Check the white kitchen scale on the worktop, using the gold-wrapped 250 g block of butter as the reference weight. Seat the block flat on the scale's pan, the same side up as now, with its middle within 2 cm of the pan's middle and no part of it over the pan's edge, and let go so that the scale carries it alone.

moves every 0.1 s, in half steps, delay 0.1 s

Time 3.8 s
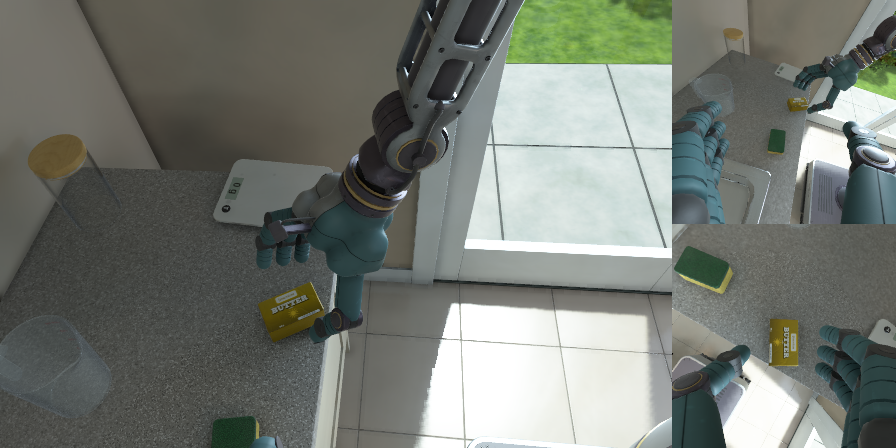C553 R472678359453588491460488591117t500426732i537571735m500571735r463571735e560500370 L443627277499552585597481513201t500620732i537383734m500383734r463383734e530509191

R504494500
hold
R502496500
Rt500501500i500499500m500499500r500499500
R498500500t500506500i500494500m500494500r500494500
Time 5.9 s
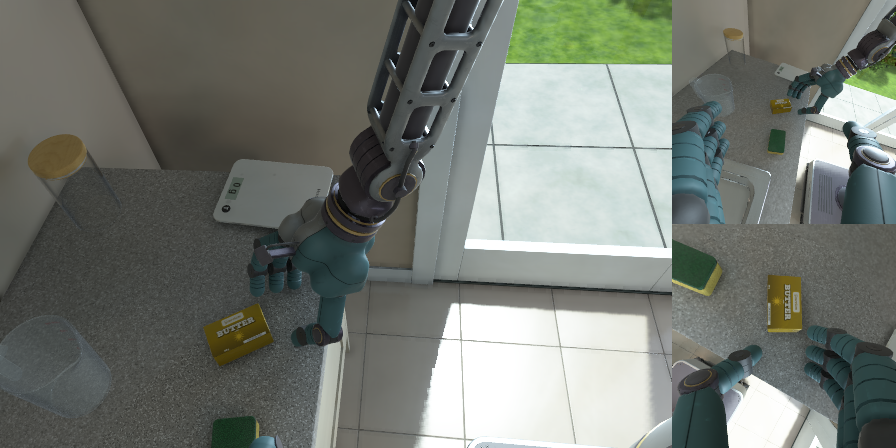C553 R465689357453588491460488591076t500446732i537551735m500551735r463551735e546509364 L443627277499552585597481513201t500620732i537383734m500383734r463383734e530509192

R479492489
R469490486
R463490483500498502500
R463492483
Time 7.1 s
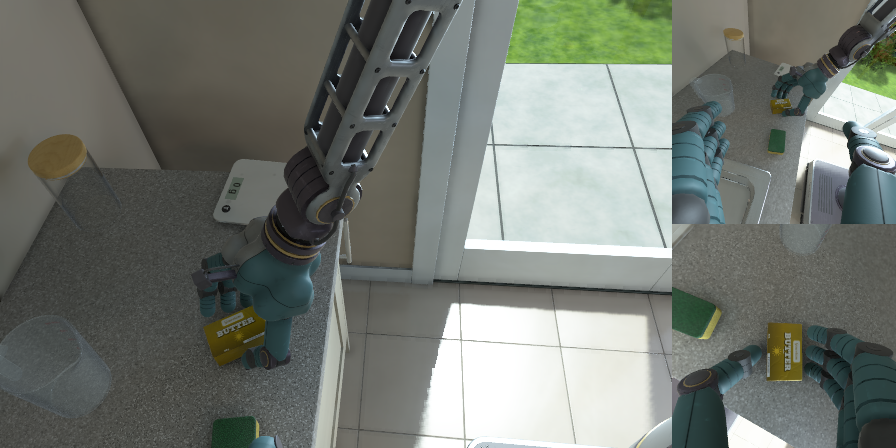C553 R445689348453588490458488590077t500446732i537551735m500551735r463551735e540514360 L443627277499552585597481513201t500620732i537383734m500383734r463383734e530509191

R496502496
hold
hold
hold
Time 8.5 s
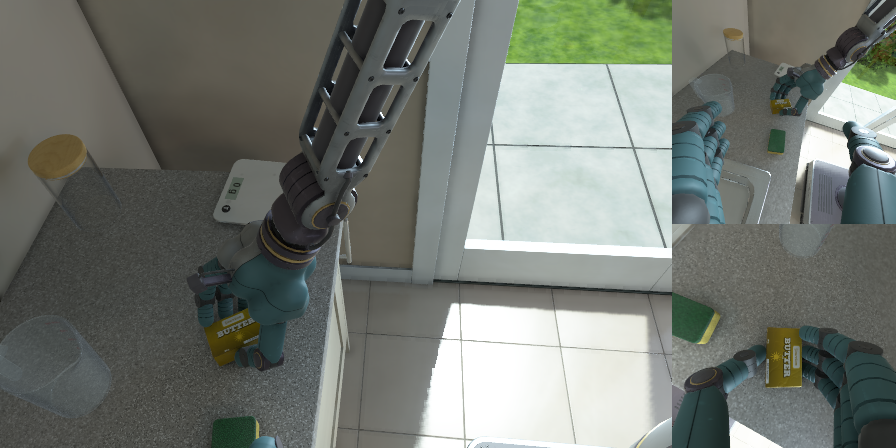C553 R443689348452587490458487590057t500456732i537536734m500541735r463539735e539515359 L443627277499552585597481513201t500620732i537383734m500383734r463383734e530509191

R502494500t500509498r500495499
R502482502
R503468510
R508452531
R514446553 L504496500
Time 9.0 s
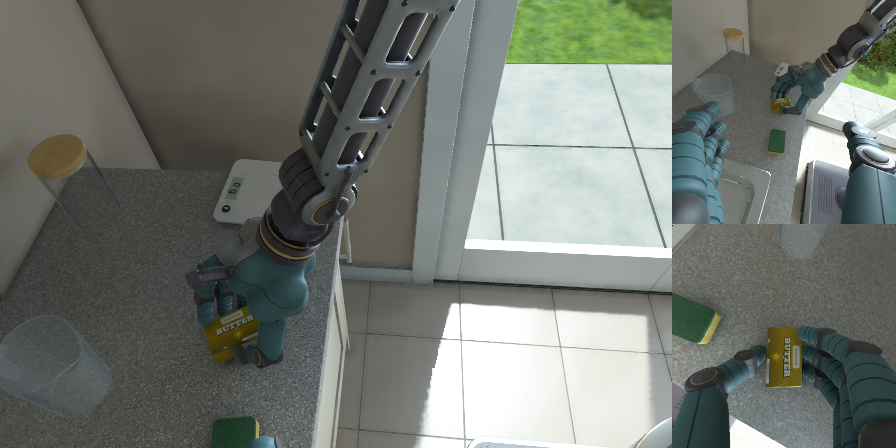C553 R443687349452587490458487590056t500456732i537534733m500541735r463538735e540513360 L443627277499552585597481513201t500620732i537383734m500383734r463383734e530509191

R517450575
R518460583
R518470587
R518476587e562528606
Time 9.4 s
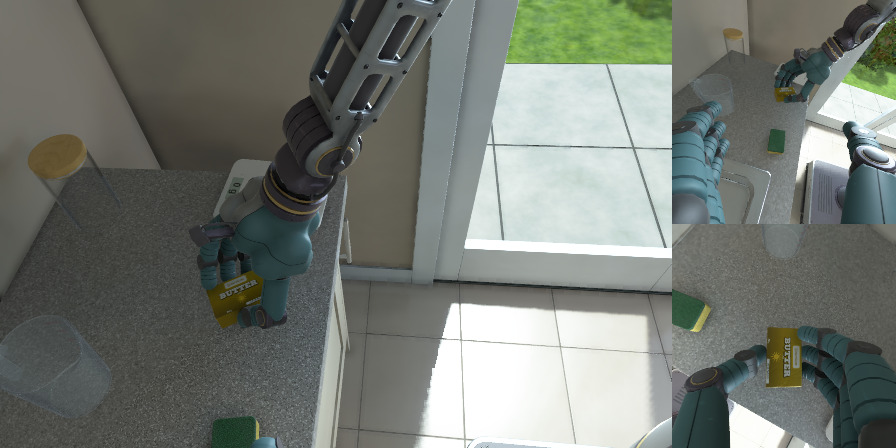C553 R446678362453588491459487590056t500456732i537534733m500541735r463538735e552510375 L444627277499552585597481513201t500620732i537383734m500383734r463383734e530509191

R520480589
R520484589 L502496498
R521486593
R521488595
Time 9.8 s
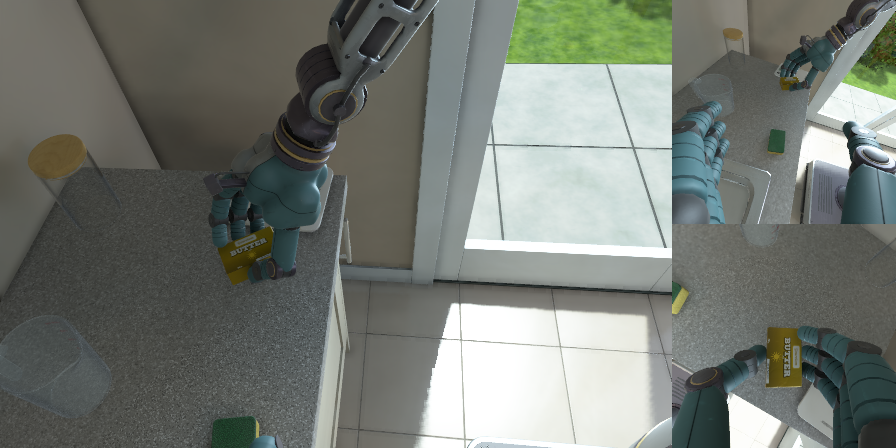C553 R449674380453588491458487590056t500456732i537534733m500541735r463538735e565514394 L443627277499552585597481513201t500620732i537383734m500383734r463383734e530509191

R521492599e557546576
R521496601e553546568
R521500599
R521504597
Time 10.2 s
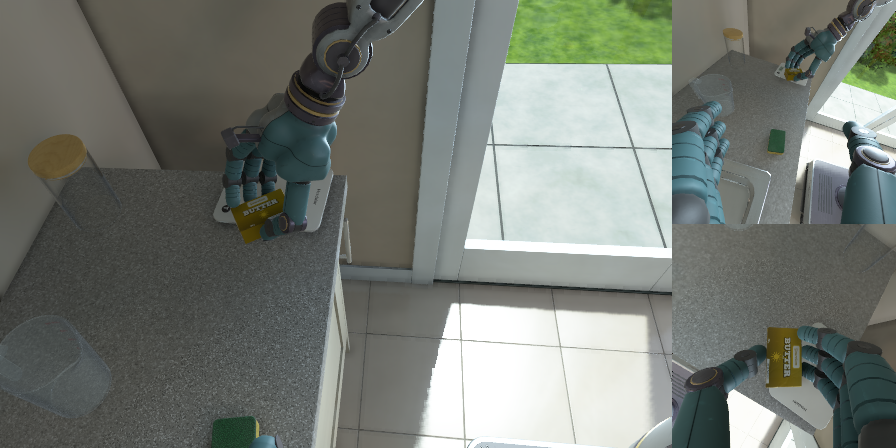C553 R453673400453588490458488590056t500456732i537534733m500541735r463538735e578522410 L443627278499552585597481513201t500620732i537383734m500383734r463383734e530509191

R520510589
R517516577
R512518557e512538525
R508516533
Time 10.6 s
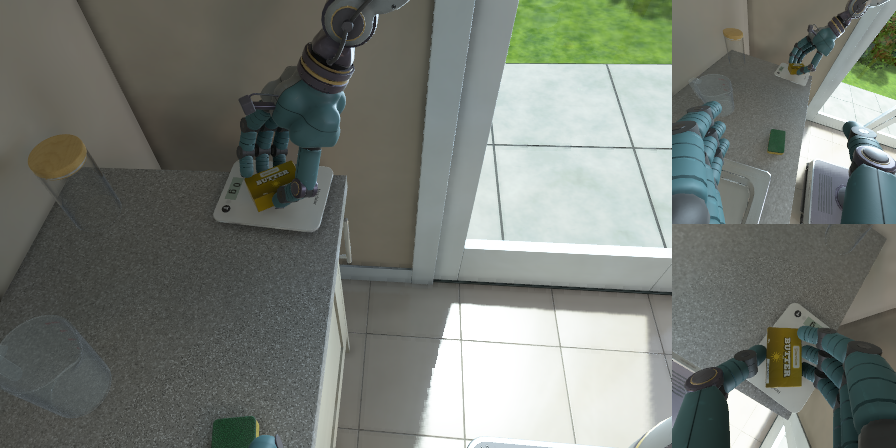C553 R456675417453588489458488590056t500456732i537534733m500541735r463538735e587532421 L443627278499552585597481513201t500620732i537383734m500383734r463383734e530509191

R505512512502502502500
hold
R502496498
hold
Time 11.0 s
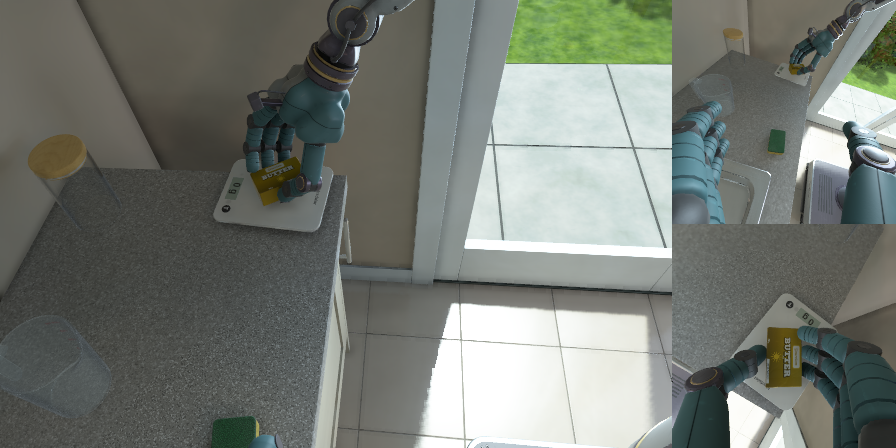C553 R458680424452587489458488590056t500456732i537534733m500541735r463538735e588536423 L443627278499552585597481513201t500620732i537383734m500383734r463383734e530509191

hold
hold
hold
R502492494
hold
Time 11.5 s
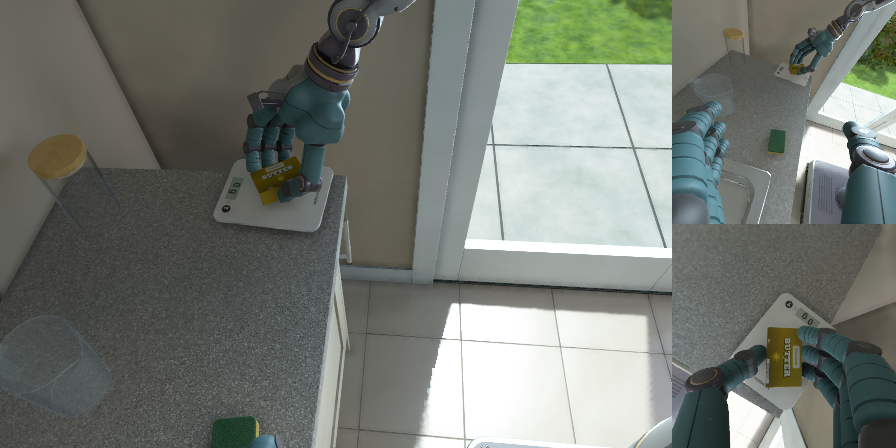C553 R458680424452587490458487590056t500456732i537534733m500541735r463538735e588535423 L443627278499552585597481513201t500620732i537383734m500383734r463383734e530509191

hold
R502494498
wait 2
R502498498
R502504500
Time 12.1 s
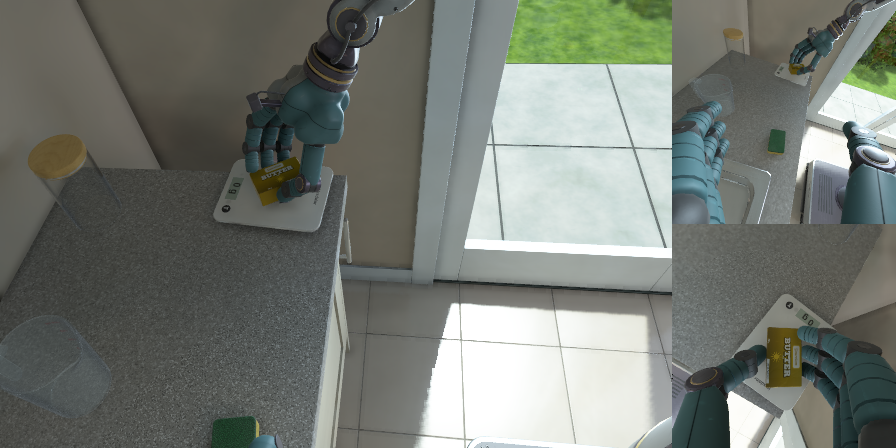C553 R457679424452587490458487590056t500456732i537534733m500541735r463538735e588535422 L443627278499552585597481513201t500620732i537383734m500383734r463383734e530509191

R504510500
R504512502
R502512500
R502510500
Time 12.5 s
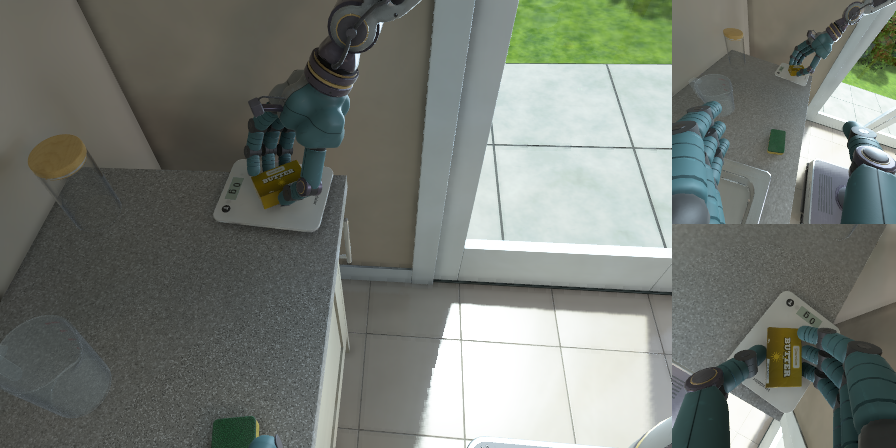C553 R458683425452587490458487590056t500456732i537534733m500541735r463538735e587537423 L443627278499552585597481513201t500620732i537383734m500383734r463383734e530509191

R502506498
R502502498
R502498498
hold
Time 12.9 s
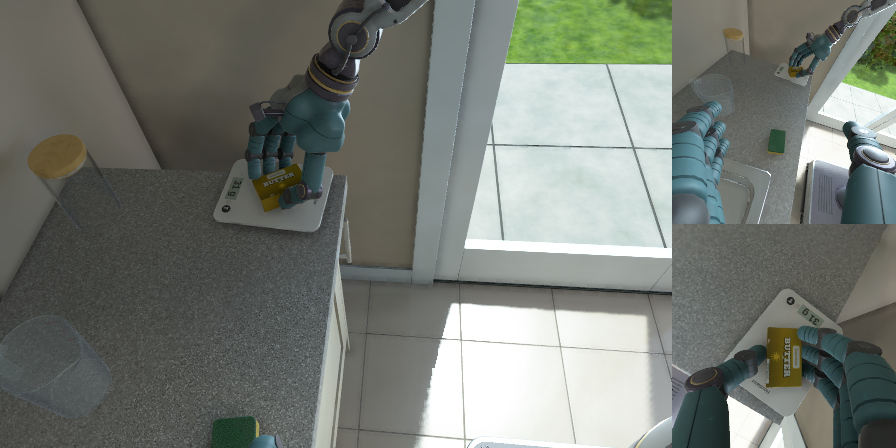C553 R457685424452587490458487590056t500456732i537534733m500541735r463538735e586539424 L443627278499552585597481513201t500620732i537383734m500383734r463383734e530509191

hold
Rt500505499m500496499r500497499
Rt500501500m500499500r500499500
R502494498t500499500i500501500m500501500r500501500
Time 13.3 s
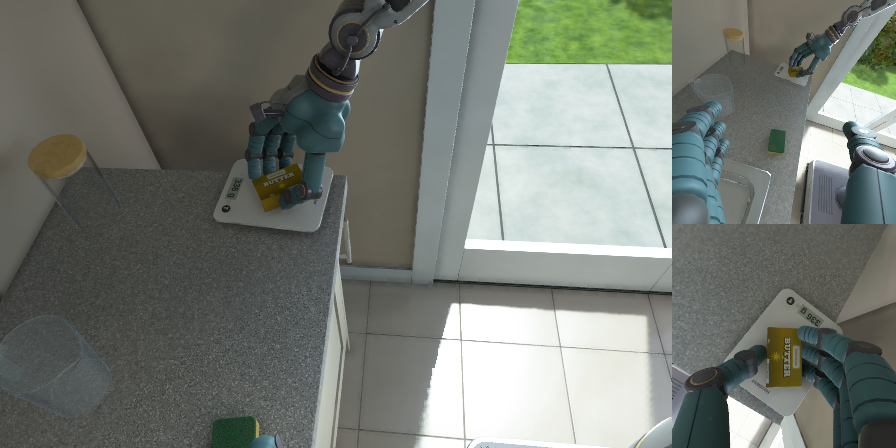C553 R458685425452587490458487590057t500456732i537534733m500541735r463539735e586539424 L443627278499552585597481513201t500620732i537383734m500383734r463383734e530509191

R502492498t500498500i500502500m500502500r500502500
R504486498t500498500i500503500m500502500r500502500
R504476498t500498500i500504500m500503500r500503500
R508460499t500493500i500511501m500506500r500508500
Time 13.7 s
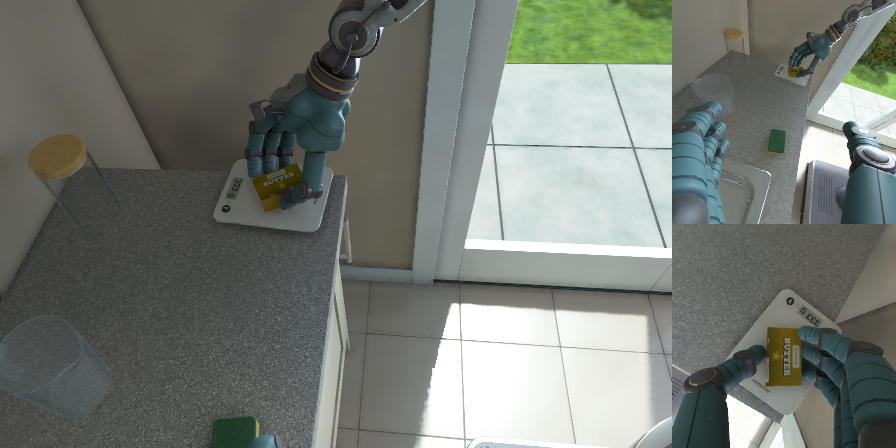C553 R458684425452587490458487590061t500454732i537536733m500543735r463541735e587538424 L443627278499552585597481513201t500620732i537383734m500383734r463383734e530510191

R510446499t500488500i500516501m500511500r500513500
R516432501t500484500i500520501m500515500r500517500e521466490
R520426501t500482500i500520501m500517500r500518500e527462488
R524420502t500481499i500519500m500518499r500518499e533464490
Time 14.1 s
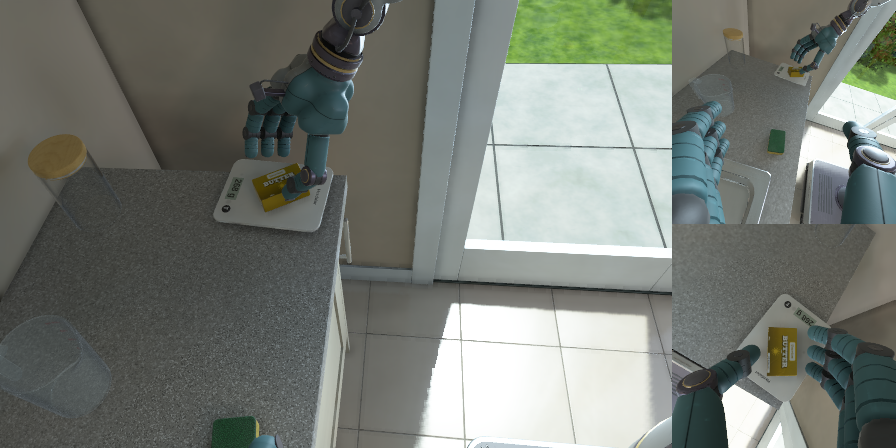C553 R460673425452587491459487590087t500441732i537555734m500556735r463556735e591532422 L443627278499552585597481513201t500620732i537383734m500383734r463383734e530510191

R526422502t500483499i500517500m500516499r500516499e542474497
R526426502t500490500r500511500e544482503
R526436502t500495500m500505500
R520452503
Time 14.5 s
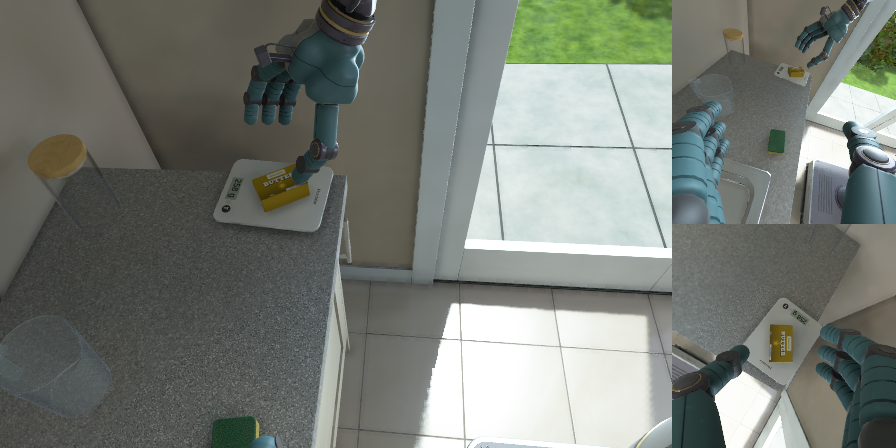C553 R465658426452587491459486590122t500424732i537574735m500574734r463574735e600523420 L443627277499552585597481513201t500620732i537383734m500383734r463383734e530510191

R514468499
hold
R504492498
hold
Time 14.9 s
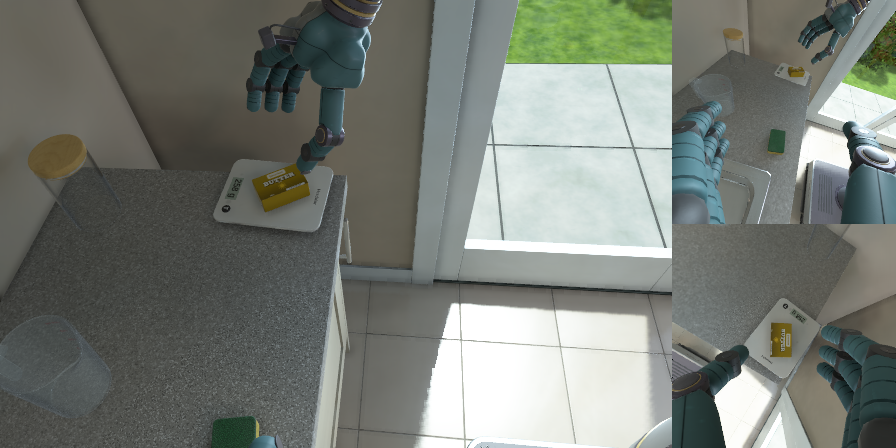C553 R467653427452587491459487590123t500423732i537574735m500575735r463575735e605520419 L443627277499552585597481513201t500620732i537383734m500383734r463383734e530510191

hold
hold
hold
hold
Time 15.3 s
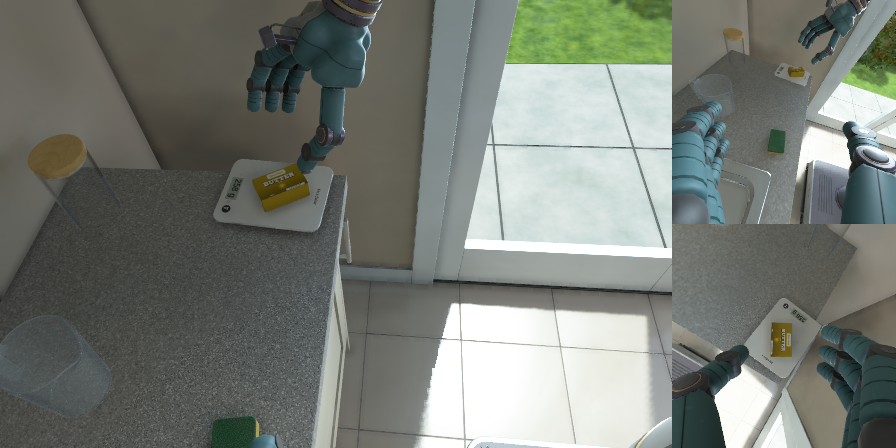C553 R467653427452587490458487590123t500423732i537574735m500575735r463575735e605520419 L443627278499552585597481513201t500620732i537383734m500383734r463383734e530509191

hold
hold
hold
hold
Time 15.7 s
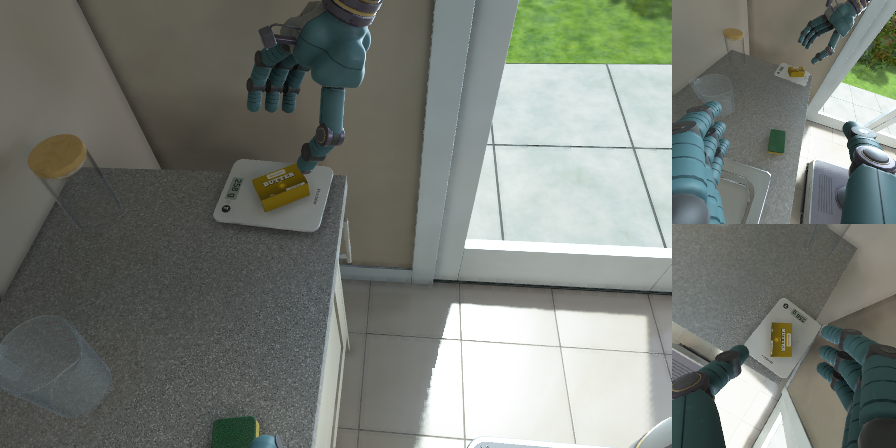C553 R467653427452587490458487590123t500423732i537574735m500575735r463575735e605520419 L443627278499552585597481513201t500620732i537383734m500383734r463383734e530509191

done
